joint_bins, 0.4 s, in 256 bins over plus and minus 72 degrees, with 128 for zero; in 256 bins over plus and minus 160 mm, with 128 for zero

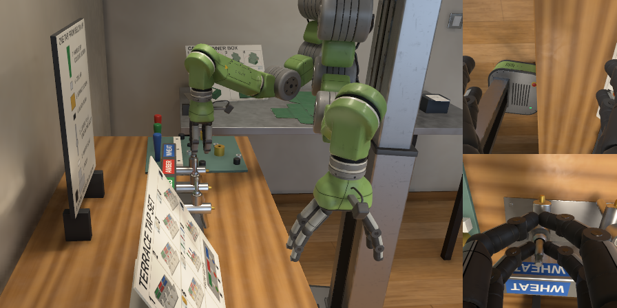R joints -40 -4 58 60 115 152 52, 418 84 151, 1 -3 -100, -24 97 -3, 0, tips 18 -7 146, 18 6 146, -18 10 147, -18 -12 148. L joints 85 -21 84 51 117 151 -140, 115 596 188, 0 0 -100, 99 13 0, 126, tips 18 74 147, 18 -74 147, -18 -74 147, -18 74 147. Torso joints 763. Base. Camera 278 1280 648, 4 -92 -39, -100 -6 4

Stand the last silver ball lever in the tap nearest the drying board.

128 128 127 128 131 125 131 0 128 128 128 128 128 128 128 128 128 128 128 128 128 128 128 128 128 128 128 255 128 128 128 128 128 128 128 128 128 128 128 128 128 128 128 128
